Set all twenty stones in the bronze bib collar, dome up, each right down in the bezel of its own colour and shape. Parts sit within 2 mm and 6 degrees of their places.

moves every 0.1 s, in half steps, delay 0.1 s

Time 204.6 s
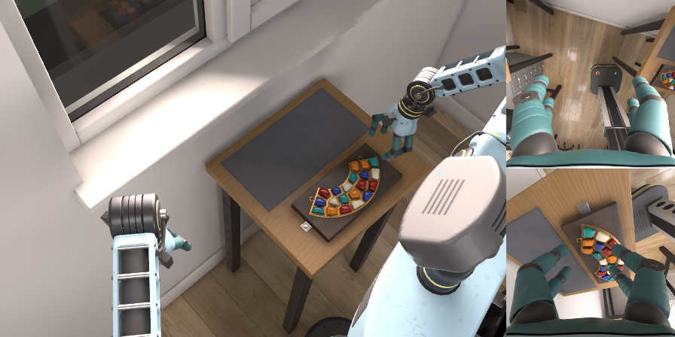C561 R593807445480598493533500406058t519462631i519537631m481537631r481463631e647696420 L462742336500600500558500581112t519566631i519434631m481434631r481566631e476699262

hold
hold
hold
hold
hold
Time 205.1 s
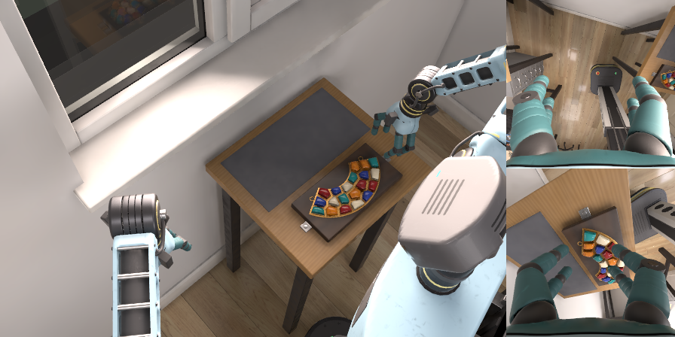C561 R593807445480598493533500406058t519462631i519537631m481537631r481463631e647696420 L462742336500600500558500581112t519566631i519434631m481434631r481566631e476699262

hold
hold
hold
hold
hold
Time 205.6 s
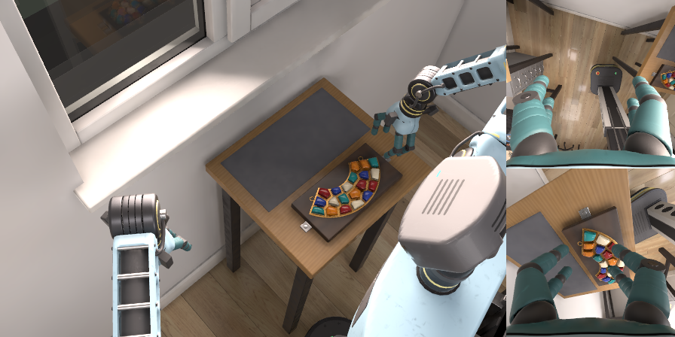C561 R593807445480598493533500406058t519462631i519537631m481537631r481463631e647696421 L462742336500600500558500581112t519566631i519434631m481434631r481566631e476699262

done
